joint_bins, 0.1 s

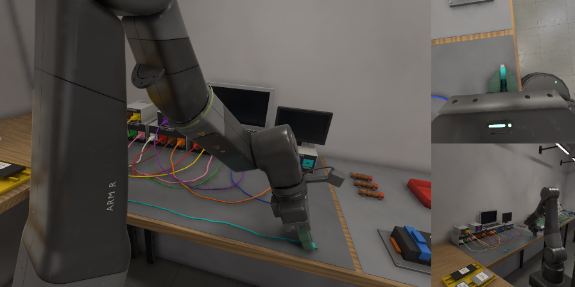R joints 11 23 107 -34 44 89, 456 -218 15, 11 -42 -90, -97 -25 0, 12. Torso joints 312. Base. Camera 27 -227 392, 79 46 -40, 53 -85 6

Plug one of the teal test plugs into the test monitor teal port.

128 126 127 130 130 123 0 128 128 128 128
